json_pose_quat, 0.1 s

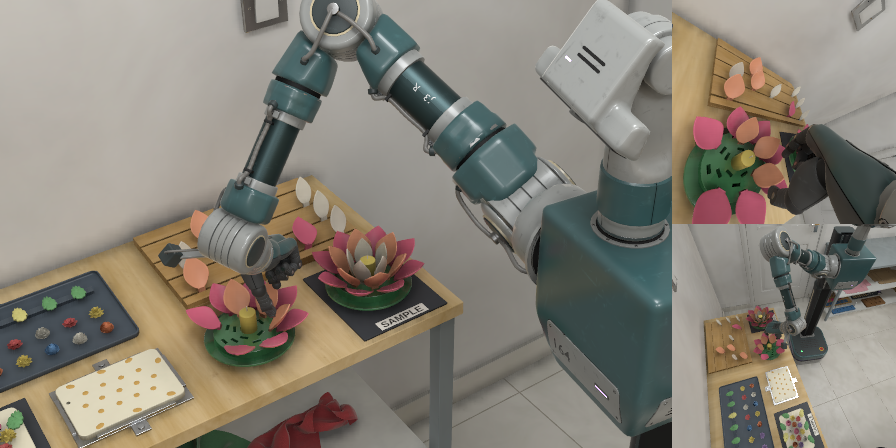R 314 -459 90, -19 2 -98, -48 -87 7, 28, tips 15 17 124, 15 76 125, 7 43 74, -10 41 65, -22 39 59. Base. Camera 659 681 1035, -30 -76 -57, -91 40 -5
{"arm": {"position": [0.314, -0.459, 0.090], "rotation": [0.013, 0.963, -0.252, -0.096], "gripper": 0.028, "thumb": [0.015, 0.017, 0.124], "index": [0.015, 0.076, 0.125], "middle": [0.007, 0.043, 0.074], "ring": [-0.010, 0.041, 0.065], "little": [-0.022, 0.039, 0.059]}, "base": [0.000, 0.000, 0.000]}

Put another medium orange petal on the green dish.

{"arm": {"position": [0.317, -0.465, 0.097], "rotation": [0.017, 0.973, -0.209, -0.096], "gripper": 0.031, "thumb": [0.015, 0.016, 0.124], "index": [0.015, 0.078, 0.125], "ring": [-0.010, 0.040, 0.065], "little": [-0.021, 0.040, 0.059]}}
